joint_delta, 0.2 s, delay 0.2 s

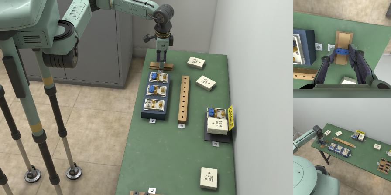R joints -83 96 87 115 -97 -91 -29, 626 191 31, 0 0 -100, 5 100 0, 40. Torso joints 612. Base. Camera 502 -1036 993, 3 72 -70, 100 -4 1

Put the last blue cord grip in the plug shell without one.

R521538449539442479432497 T499 B500500500
